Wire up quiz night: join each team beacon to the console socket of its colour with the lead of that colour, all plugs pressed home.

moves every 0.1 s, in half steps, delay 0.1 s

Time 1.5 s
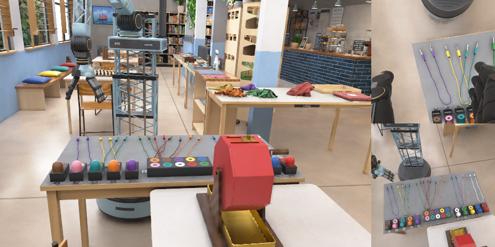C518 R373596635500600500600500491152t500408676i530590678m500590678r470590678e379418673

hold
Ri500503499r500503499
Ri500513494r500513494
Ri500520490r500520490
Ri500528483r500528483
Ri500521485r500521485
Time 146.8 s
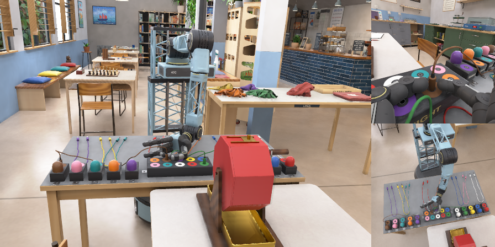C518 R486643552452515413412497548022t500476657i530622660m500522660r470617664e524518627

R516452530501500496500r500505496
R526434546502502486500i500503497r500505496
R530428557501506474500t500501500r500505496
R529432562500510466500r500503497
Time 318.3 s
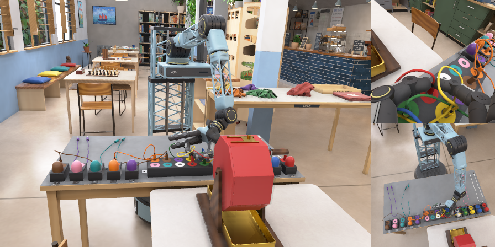C518 R515636542440549437423485562003t500485658i530624658m500511659r470623658e538500635

R497538503i500492506r500492506
R500530506t500522485i500492506m500467474r500492506
R502522507i500492506r500492505
Ri500492505r500492505
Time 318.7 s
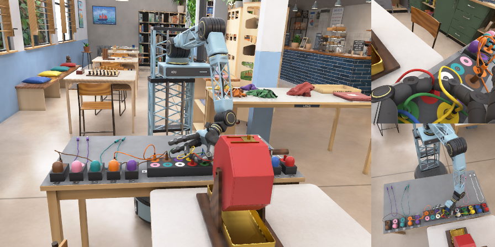C518 R515639541440548436423486562000t500487656i530614666m500509658r470613666e538503634

Ri500492505r500492505
Rr500492505
Ri500494503r500492504
R502526507i500495503r500491504
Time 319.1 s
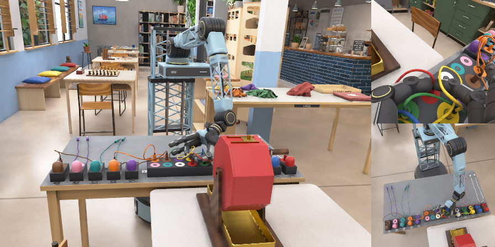C518 R515639541440549436423486562000t500487656i530605672m500509658r470602673e538503634

Ri500495502
R502528507i500496502
hold
Ri500496501
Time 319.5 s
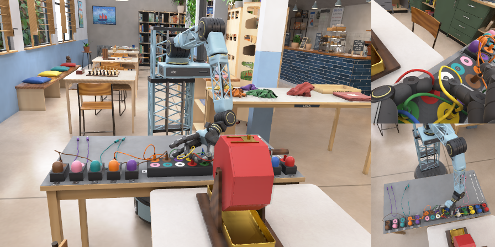C518 R515639541440549436423486562000t500487656i530597675m500510658r470595676e538503634

hold
R502526507t500521486m500467475
R502514507t500514495i500507497m500476489r500506497
R502502507t500490513i500519490m500505511r500519490
R503498505t500468519i500523486m500531518r500524486
R500498500t500464516i500522485m500535515r500520487
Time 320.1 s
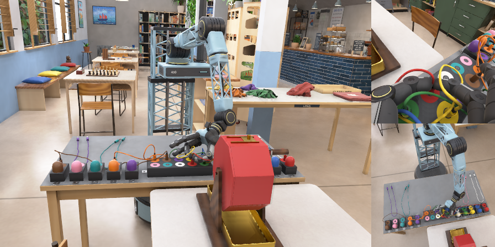C518 R515639542440549436423486562001t500486659i530603672m500510661r470602672e538502634

R494494498t500465509m500534510r500513490
R499486502t500475502i500507494m500516503r500507494
R503484503500500500500t500486499m500506501
R504488501t500496497
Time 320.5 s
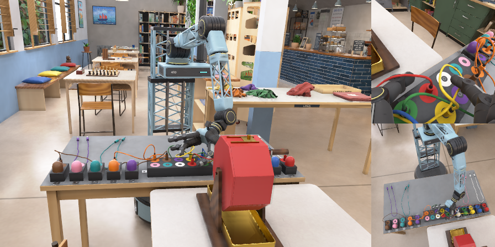C518 R515638542440549437423484562077t500447676i530624658m500548678r470623658e538501635

R503488503t500502497m500499500
R503488503t500505498
R503486503t500506499
R503488503t500505500
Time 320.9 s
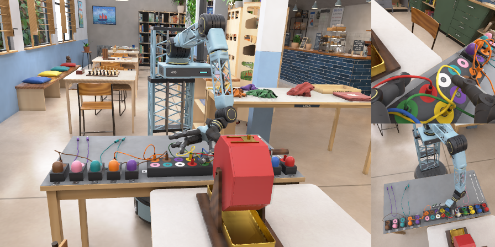C518 R515635542440549437423485561079t500445673i530625657m500548678r470624657e538498635

R502486501t500505501
R503488503t500504501
R500492503t500503501
Rt500502501
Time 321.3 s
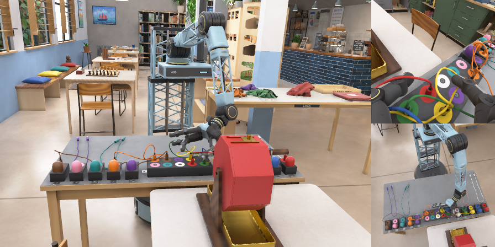C518 R516632543440549437423485561073t500451674i530625657m500548678r470624657e538495636

Rt500501501
Rt500500501
hold
Rt500499501
Rt500499501
R502500501t500499501
R511498512t500499501
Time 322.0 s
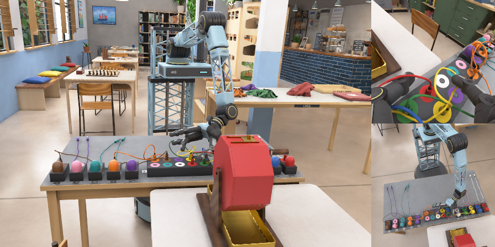C518 R516632543440549437423485562073t500451676i530625657m500548678r470624657e538496636

R523494525
R532492536
R534492537t500499500
R532492533
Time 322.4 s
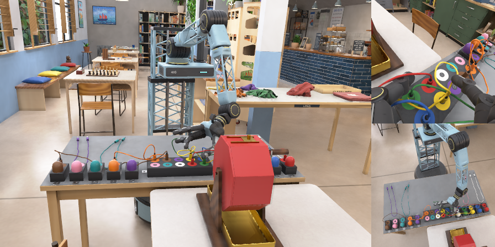C518 R521631549440549437423485561073t500451677i530625657m500548678r470624657e541493638

R529494528
R516496519
R506500508
R500500500t500499499
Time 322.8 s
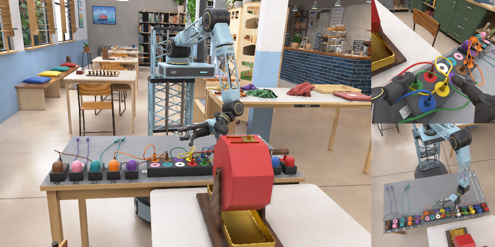C518 R525630553440549437423485561074t500450676i530625657m500548678r470624657e543492640

hold
Rt500500499
R506488508503500500500
R519464521510498498500
R536442538515494495500
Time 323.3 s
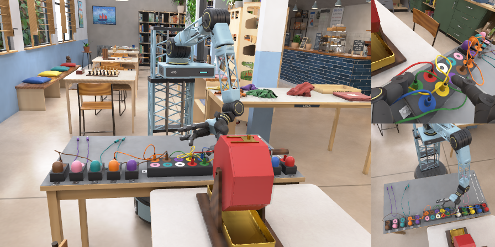C518 R526630553440549437423484561074t500450676i530625657m500548678r470624657e543491640

R549434553518486492500
R551448557516480490500
R540470548511480491500
R530492536505480488500
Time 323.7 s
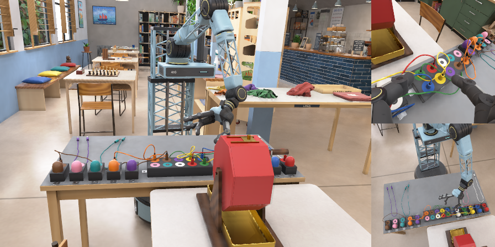C518 R536617564450560437416482551074t500450675i530625657m500548678r470624657e540471648

R528504529502480489500
R529506533502476486500
R539506544503474481500
R539508547505474478500
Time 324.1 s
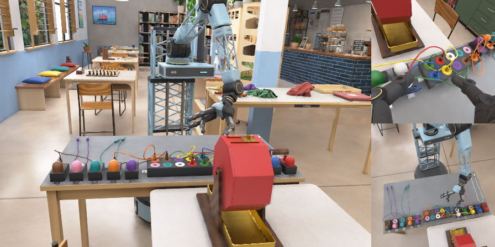C518 R543618570466564431408490537074t500450675i530625657m500547678r470625657e537466651

R534508540508480481500
R529506533509484484500
R535508536510484482500
R540508542513484479500
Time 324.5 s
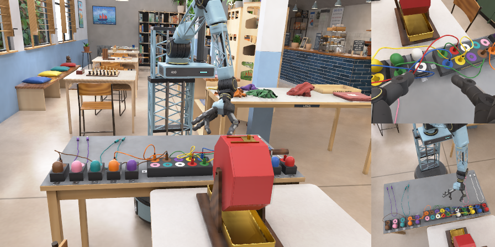C518 R551620578484571431403500523074t500450675i530625657m500547678r470625657e531462651

R545508546517486477500
R543508545517488480500
R537508537514490483500
R538506538515490486500
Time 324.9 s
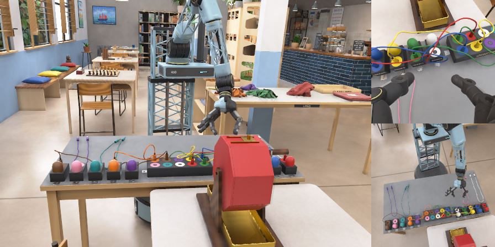C518 R560621587500578438402512515074t500450675i530625657m500547678r470625657e524459651

R547508546520490486500
R554508551522490487500
R544508543519492490500
R540508540518492492500
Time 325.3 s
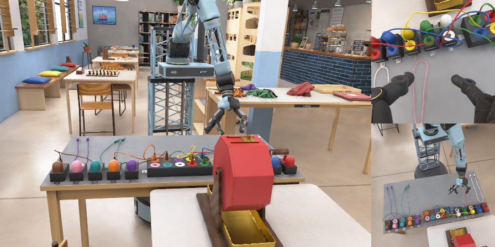C518 R569623596510584447402519511074t500450675i530625657m500547678r470625657e522458652

R547510546521492494500
R554510551522492495500
R550508546521494497500
R537506537517496499500
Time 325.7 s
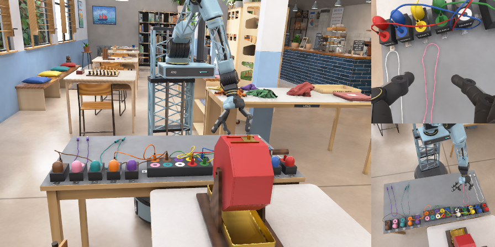C518 R579625605517590459403522509074t500450675i530625657m500547678r470625657e526457654

R535506533516494500500
R537508537516494500500
R538508535516494500500
R532506530516496500500
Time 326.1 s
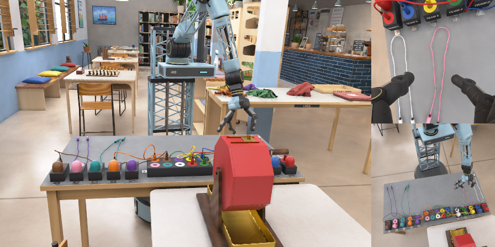C518 R587627613519594471403522508074t500450675i530625657m500547678r470625657e537455659

R529504525513496500500
R529504528513496500500
R529506530514496502500e588510560
R535506533517494502500
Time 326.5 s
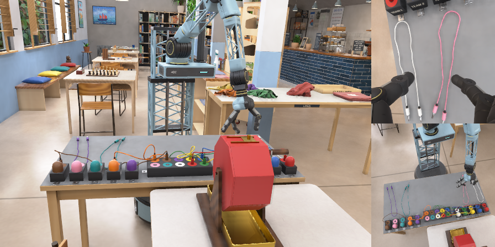C518 R594628619520596482403522507074t500450675i530625657m500547678r470625657e559455672

R541508538519494503500
R546510542521494503500
R544510543523494501500
R540508537521494503500
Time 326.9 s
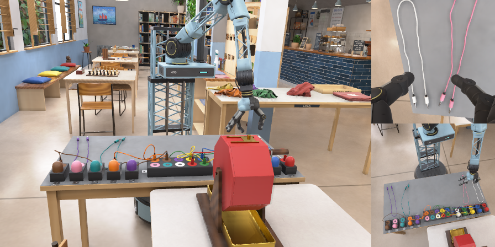C518 R602629626520598494402520506074t500450675i530625657m500547678r470625657e570459680

R541508538523494501500
R552512547527492502500
R553512548526490504500
R541510538520492504500
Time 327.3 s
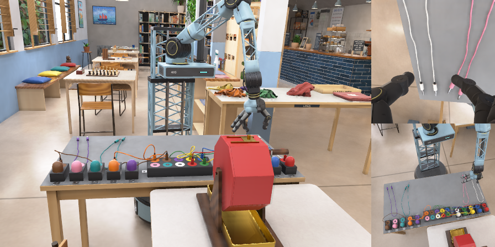C518 R611631635519598511402518505074t500450675i530625657m500547678r470625657e578464683

R541508538520492504500
R552510547525488508500
R567518560526482512500
R572526570525480517500
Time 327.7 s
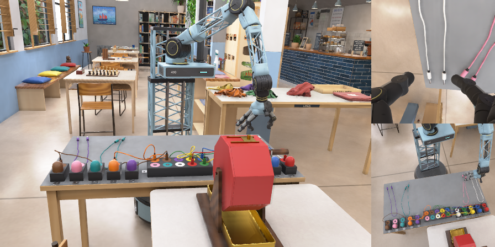C518 R620633644513595528401514501074t500450675i530625657m500547678r470625657e585472685

R553534564520482514500
R529542549512490508500
R509536529506496502500
R501520511
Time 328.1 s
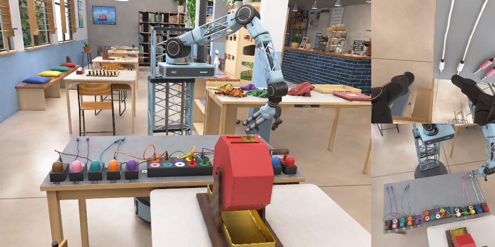C518 R632640657500591541401505490074t500450675i530625657m500547678r470625657e595484688

hold
hold
hold
hold
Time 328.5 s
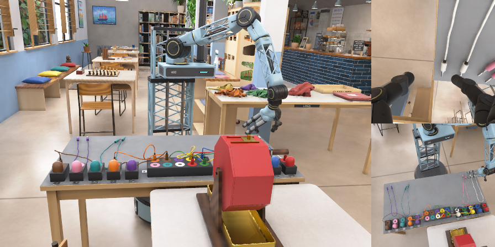C518 R632642658500591542401505490074t500450675i530625657m500547678r470625657e596487688

R500518500
R502536501
R502548501
R499542502
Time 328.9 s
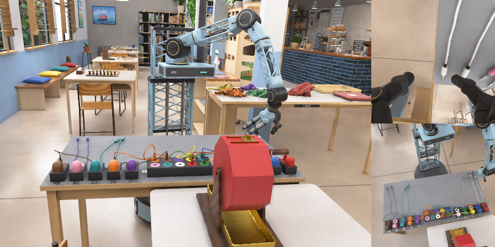C518 R632647658500591542401505490074t500450675i530625657m500547678r470625657e596489687

R487526500
R474514496
R463504494
R461502496e492492493
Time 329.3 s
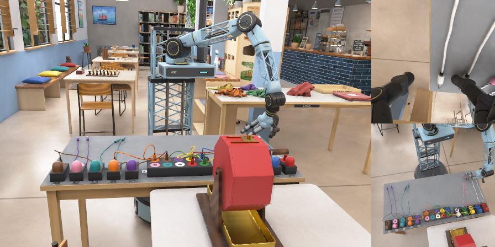C518 R628652658500591542401505490072t500450675i530625657m500545678r470625657e596493684

R473500498m500503500
R494500500
R526500504
R550502506m500502500
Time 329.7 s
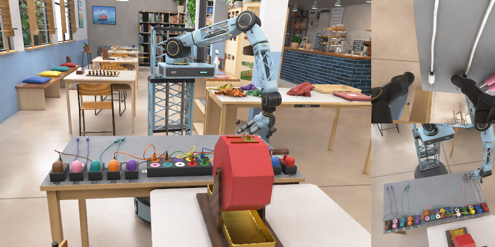C518 R626652658500591542401505490075t500450675i530625657m500548678r470625657e596492684

R543502508
Rm500499501
hold
Rm500497501
